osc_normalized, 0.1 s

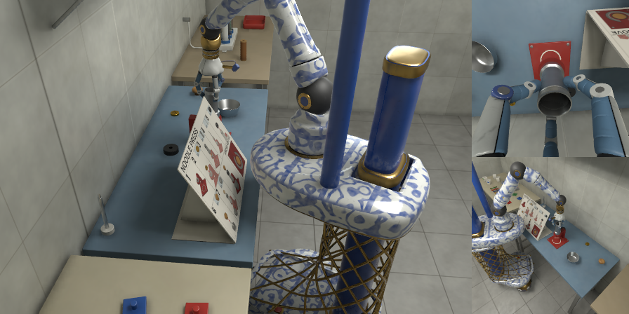R 504 -112 209, 1 3 -100, 14 99 3, 41, tips 0 -24 146, 29 14 146, -24 16 146. Base. Camera -318 1059 928, 43 -70 -58, -86 -52 -1

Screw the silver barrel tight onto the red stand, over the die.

[0.000, 0.000, 0.000, -0.001, 0.000, -0.347, 0.64, 0.000, 0.000, 0.000, 0.000, 0.000, 0.000, -0.009, 0.003, 0.008, 0.000, 0.000, 0.000]
